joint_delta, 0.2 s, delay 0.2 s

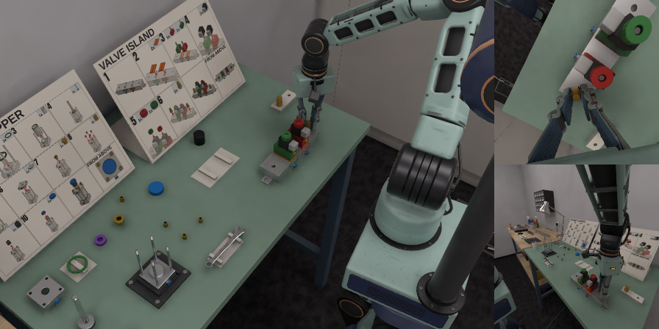R joints 89 50 65 116 -59 55 -122, 363 -275 57, 0 0 -100, 77 64 0, 17. Torso joints 430. Base. Camera 8 765 1115, 31 -59 -75, -89 -46 0

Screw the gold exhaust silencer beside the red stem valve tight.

R487481477500522481604492 B500500500
